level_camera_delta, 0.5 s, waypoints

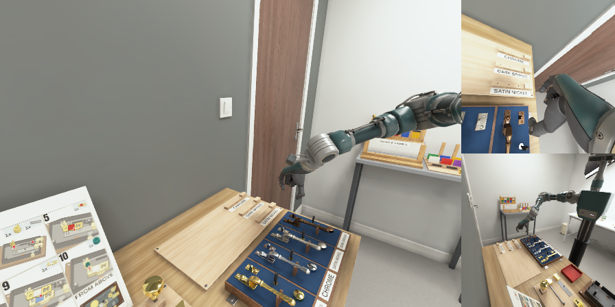R 224 371 692, 1 100 -1, -42 2 91, 41, tips 13 8 117, 15 85 118, 7 44 74, -10 40 66, -21 39 60. Base. Camera 484, 0 30 95, 100 -1 0

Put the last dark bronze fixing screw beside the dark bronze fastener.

R524497555501465502499t502500500i500500500m500500500r500500500l499500499
